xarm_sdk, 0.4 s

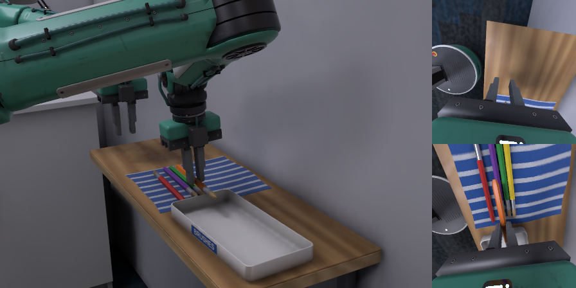R 576 -126 56, 6 -1 -100, 98 -21 6, 11. L 597 179 81, 0 0 -100, 97 -24 0, 23. Base. Camera -39 -978 477, 59 74 -32, 78 -63 -3
right.set_servo_cartesian([576.4, -126.1, 55.7, 176.6, 0.0, 77.7])
right.set_gripper_position(83)
left.set_servo_cartesian([596.8, 179.3, 80.8, -179.9, 0.1, 76.2])
left.set_gripper_position(181)
base.move(0.0, 0.0, 0.0)

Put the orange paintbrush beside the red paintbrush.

right.set_servo_cartesian([550.8, -42.6, 49.7, 179.5, 0.1, 75.9])
right.set_gripper_position(62)
left.set_servo_cartesian([596.6, 179.8, 80.7, -179.9, 0.1, 76.2])
base.move(-0.1, 0.0, 0.0)
